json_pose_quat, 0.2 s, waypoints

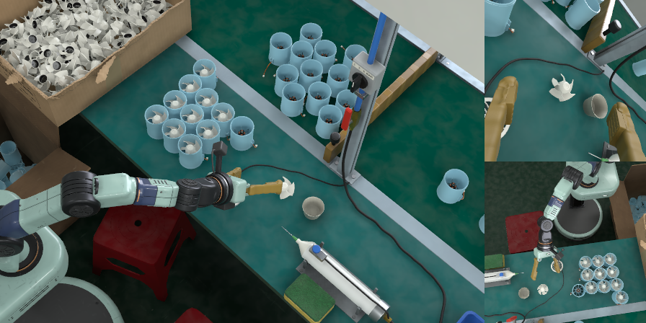R 526 -270 95, 78 -14 -61, 18 -89 42, 100. Camera -63 -751 1541, 36 32 -87, 69 -72 2
{"arm": {"position": [0.526, -0.270, 0.095], "rotation": [0.158, 0.880, 0.174, 0.412], "gripper": 0.100}}

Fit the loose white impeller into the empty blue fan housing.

{"arm": {"position": [0.549, -0.280, 0.080], "rotation": [0.129, 0.883, 0.015, 0.451], "gripper": 0.062}}
